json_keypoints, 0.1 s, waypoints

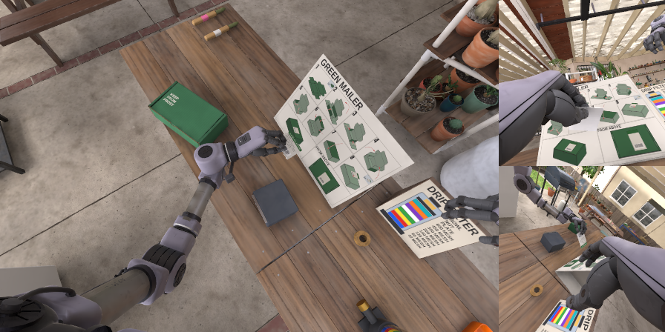R 407 -398 322, 2 13 -99, 36 92 13, 72, tips 15 3 124, 24 90 125, 5 90 125, -11 40 66, -27 38 59. L 534 18 176, 30 -82 -49, -53 28 -80, 0, tips 14 -43 123, 21 -53 125, 5 -59 124, -12 -43 56, -28 -41 51. Base. Camera 213 17 811, 35 11 -93, 31 -95 0
{"right": {"points": [404.7, -414.0, 440.9, 390.1, -440.6, 316.0, 423.0, -355.4, 328.0], "thumb": [14.9, 2.8, 124.0], "index": [24.4, 89.9, 125.0], "middle": [5.0, 90.1, 125.0], "ring": [-11.3, 40.2, 65.9], "little": [-27.0, 37.6, 59.1]}, "left": {"points": [497.3, 115.6, 235.3, 528.3, 20.6, 168.2, 539.0, 14.9, 184.1], "thumb": [14.4, -43.5, 123.3], "index": [20.9, -52.6, 125.1], "middle": [5.0, -58.7, 124.0], "ring": [-11.8, -43.2, 55.9], "little": [-27.8, -40.6, 50.6]}, "base": [0.0, 0.0, 0.000]}

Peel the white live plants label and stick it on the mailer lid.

{"right": {"points": [403.3, -414.5, 440.7, 389.5, -440.3, 315.6, 421.9, -355.2, 328.2], "thumb": [15.5, 3.6, 123.8], "index": [24.8, 89.3, 125.0], "middle": [5.0, 89.6, 124.7], "ring": [-11.3, 40.2, 66.0], "little": [-27.1, 37.6, 58.4]}, "left": {"points": [496.7, 116.1, 235.7, 527.7, 21.4, 168.2, 538.3, 15.6, 184.1], "thumb": [17.4, -49.5, 121.3], "index": [19.9, -44.2, 121.5], "middle": [5.0, -57.7, 124.0], "ring": [-11.7, -43.2, 55.9], "little": [-27.4, -39.9, 51.2]}, "base": [0.9, 3.6, 0.001]}
